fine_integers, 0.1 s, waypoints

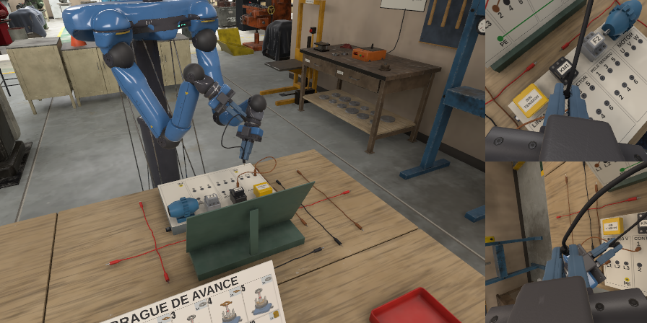R 537 -13 402, 59 44 -68, -22 -72 -66, 11. L 530 5 220, 20 -57 -80, -96 -27 -5, 10. Base. Camera 1287 -768 846, -60 61 -51, 72 69 -2
53736,-1261,40235,-23594,5596,-6772,1051,53039,538,21955,21285,-16393,7552,950,0,0,0

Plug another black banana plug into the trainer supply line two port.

53066,-3434,34661,-25597,3104,-6791,48,53073,913,21884,21734,-16075,7338,0,58,-74,7
